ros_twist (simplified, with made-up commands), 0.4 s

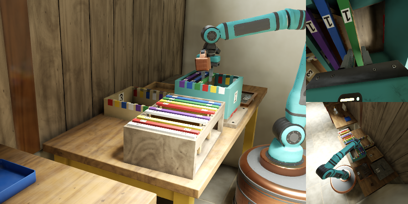R 529 44 187, 0 0 -100, -92 39 0, 27. Camera 674 1708 609, 7 -94 -32, -100 -9 3

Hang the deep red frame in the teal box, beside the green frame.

twist: {linear: {x: 0.007, y: 0.016, z: 0.139}, angular: {x: 0.00, y: 0.01, z: -0.04}}
gripper: {position: 0.027}
